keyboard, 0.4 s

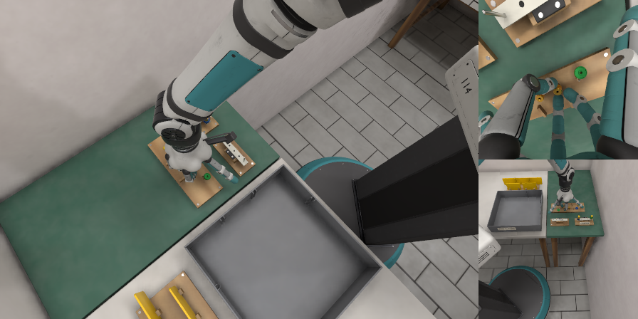R -93 647 238, 0 100 0, -63 0 -77, 16, tips 0 -15 147, 108 -35 133, 10 13 147, -10 14 147, -113 -37 129. Camera 1458, 4 93 37, 100 -4 0

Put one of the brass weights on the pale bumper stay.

> x16 thumb 0 3 -1 middle -3 -4 0 ring 3 -3 0
